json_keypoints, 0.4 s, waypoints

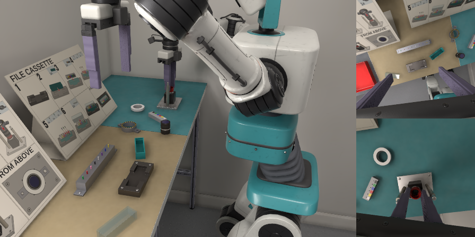R 464 -275 943, 0 0 -100, -12 -99 0, 30. L 399 268 1169, 0 0 -100, 0 -100 0, 128. Base. Camera 0 879 1404, 31 -84 -44, -94 -35 2
{"right": {"points": [464.0, -275.7, 1063.5, 467.4, -250.5, 943.6, 461.3, -300.1, 943.4]}, "left": {"points": [399.3, 267.6, 1289.3, 399.5, 193.5, 1169.4, 399.3, 341.5, 1169.3]}, "base": [0.0, 0.0, 0.000]}

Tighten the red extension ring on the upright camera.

{"right": {"points": [463.6, -275.9, 1063.4, 472.0, -270.8, 943.4, 455.3, -281.9, 943.4]}, "left": {"points": [399.0, 267.5, 1289.4, 399.2, 193.4, 1169.4, 399.0, 341.4, 1169.3]}, "base": [0.1, 0.0, 0.000]}
